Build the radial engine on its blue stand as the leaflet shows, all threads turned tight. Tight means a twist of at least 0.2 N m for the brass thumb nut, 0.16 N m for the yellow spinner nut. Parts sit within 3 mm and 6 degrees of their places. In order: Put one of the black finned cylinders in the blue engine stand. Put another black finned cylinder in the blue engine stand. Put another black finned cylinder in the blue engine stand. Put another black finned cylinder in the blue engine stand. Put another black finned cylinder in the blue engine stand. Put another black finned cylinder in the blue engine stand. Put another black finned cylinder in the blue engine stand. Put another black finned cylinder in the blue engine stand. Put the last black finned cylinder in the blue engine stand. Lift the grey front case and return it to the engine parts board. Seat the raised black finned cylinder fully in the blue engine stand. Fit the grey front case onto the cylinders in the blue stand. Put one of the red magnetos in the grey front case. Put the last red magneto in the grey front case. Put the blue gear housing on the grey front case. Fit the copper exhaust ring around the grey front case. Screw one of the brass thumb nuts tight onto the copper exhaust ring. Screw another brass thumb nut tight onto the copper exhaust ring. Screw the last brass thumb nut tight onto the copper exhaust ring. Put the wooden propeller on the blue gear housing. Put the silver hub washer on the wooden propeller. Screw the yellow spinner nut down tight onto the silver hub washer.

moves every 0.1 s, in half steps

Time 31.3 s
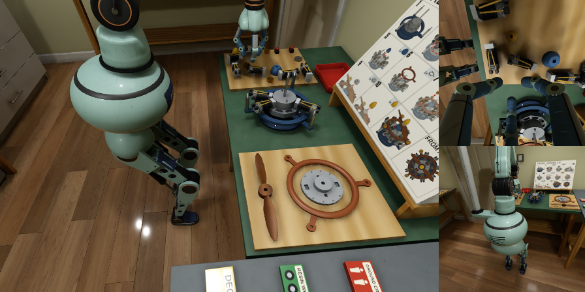C548 R524610455500600499590499455038t500473646i524513646m476513646e474478447

R502554548501472501500
R500536521503488500500
R500518506
hold
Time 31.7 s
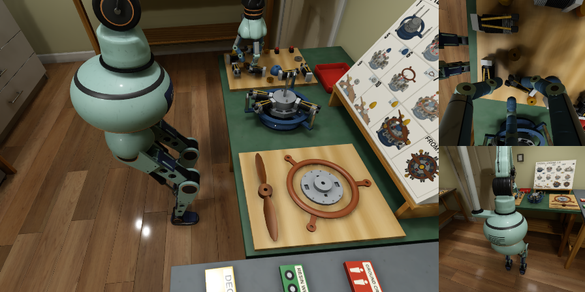C548 R525620464500600500596500473038t500473646i524513646m476513646e481482451

hold
R500500500500500500500
hold
hold
R500508500
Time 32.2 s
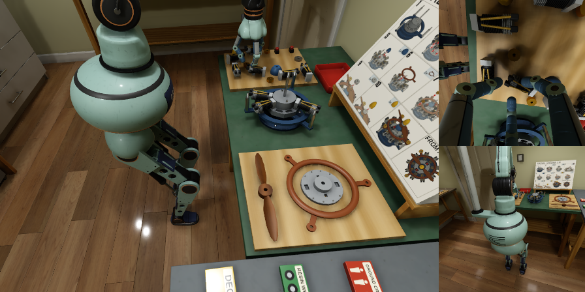C548 R525620464500600500596500473038t500473646i524513646m476513646e481482451

R500516500500498500500
R500530500
R500538500t500504500i496498500m504498500
R503534500
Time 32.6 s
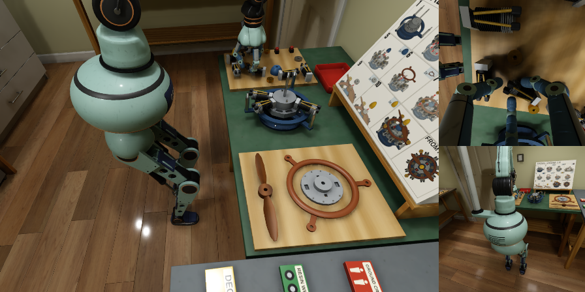C548 R525627464500600500596500473035t500475646i522513646m478512647e486486452

R507522498i496498500m504498500
R504510498t500504500i496498500m504498500
Rt500504500i496498500m500501500
Ri498499500m499501500
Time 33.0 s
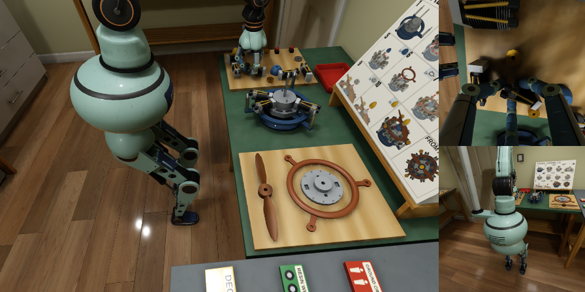C548 R525629464500600500596500473028t500479646i519511647m480511647e488488452

R500500500t500502499i495497498m506497498
Rt500510495i485491492m517491492
Rt500517491i476486485m525486485
R500498500t500516492i478488486m522488487
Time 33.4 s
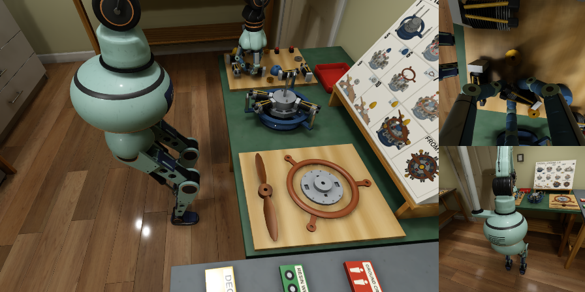C548 R526629464500600500596500473022t500483644i518509645m482509645e488488452

R501486496500504500500t500510495i482491490m517491491
R502470486500508500500t500509496
R508444456500522500500i482492491m518492491
R514426426499538499500
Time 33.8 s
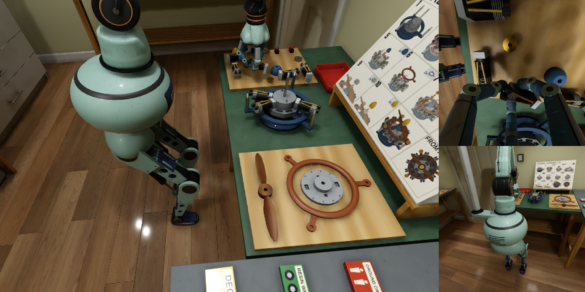C548 R527620457501600500592499462022t500483644i518508645m482509645e483484449

R517434402499550499500t500511495i480491489m519491490
R519456390499558499500t500513494i478490487m521490488
R521478389499558499500t500515492i476489485m524488486
R518494397499552499500i475488484m525488485
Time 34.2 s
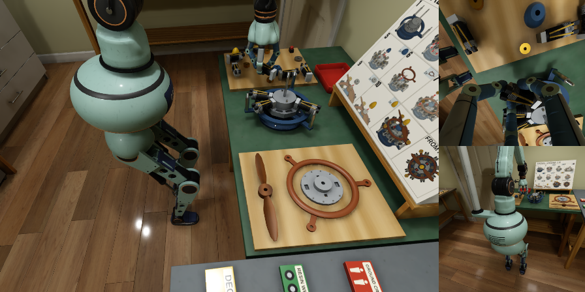C548 R531611433502600500569498428021t500483644i517509645m482509645e477479439

R514502426497538500500
R508502456497524500500i475488485
R503500481t500512494i477490487m523490487
R500500494499504499500t500508497i482492491m518492491
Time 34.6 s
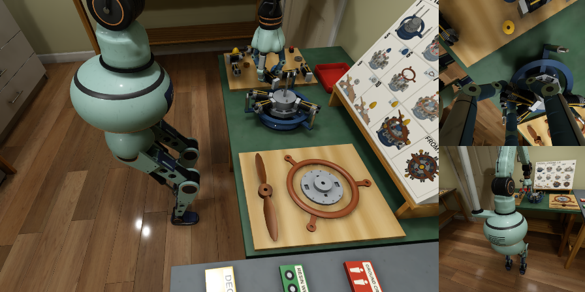C548 R532611425502600499557498418021t500483644i517509645m482509645e478480435

R500500500
hold
R500502500499500499500t500509496m518493491
R499514501493502496500
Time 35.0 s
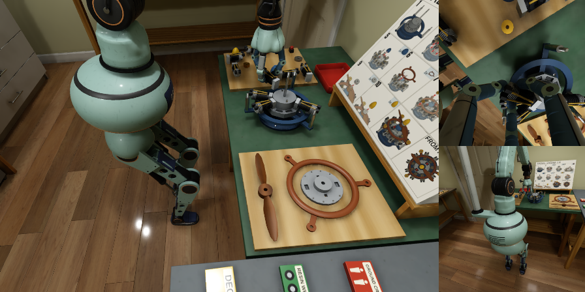C548 R532612425503600497556496417022t500483645i517509645m482509645e478480435

R500526503488504492500
R500530503490502493500
R499530501t500510495i480492490m520492490
R500526500t500509496i481493491m519493491
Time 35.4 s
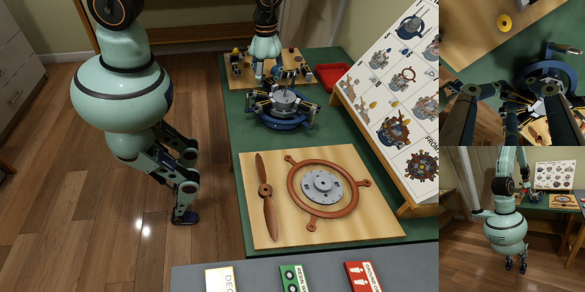C548 R532618425506599492555490417021t500483644i518509645m483510645e482482436

R501520499
R501514499i481493490
R501512499
hold
